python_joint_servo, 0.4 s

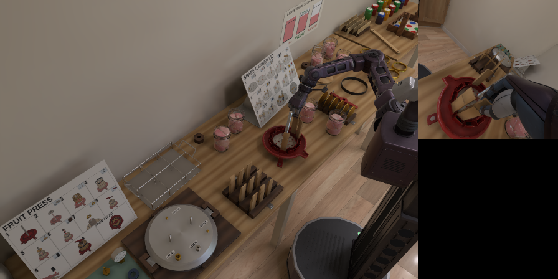R joints 110 74 -119 109 120 -52 -50, 427 -237 191, 0 0 -100, 31 95 0, 4, tips 12 30 105, 20 47 106, 5 46 106, -8 34 51, -18 34 46. Torso joints 642. Base. Camera 341 1029 1331, 26 -62 -74, -92 -39 0
arm.servo_j([1.920, 1.283, -2.076, 1.901, 2.103, -0.904, -0.880])
arm.gripper.move(0.004)
arm.move_thumb(0.012, 0.030, 0.105)
arm.move_index(0.020, 0.047, 0.106)
arm.move_middle(0.005, 0.046, 0.106)
arm.move_ring(-0.008, 0.034, 0.051)
arm.move_little(-0.018, 0.034, 0.046)
torso.move(0.642)
base.move(0.000, 0.000, 0.000)

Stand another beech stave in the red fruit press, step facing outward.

arm.servo_j([1.861, 1.311, -2.077, 1.900, 2.115, -0.848, -0.953])
arm.gripper.move(0.000)
arm.move_thumb(0.013, 0.037, 0.103)
arm.move_index(0.019, 0.045, 0.105)
arm.move_middle(0.005, 0.042, 0.104)
